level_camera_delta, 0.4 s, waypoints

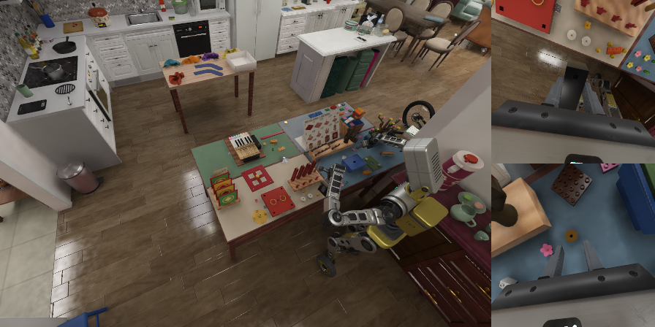R 1079 1357 1223, -7 93 37, 98 0 19, 36. L 540 1125 654, 0 100 0, 85 0 53, 36. Base. Camera 1407, 2 80 60, 100 -3 0

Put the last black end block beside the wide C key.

R494533522500500500500 L500499500500500500464
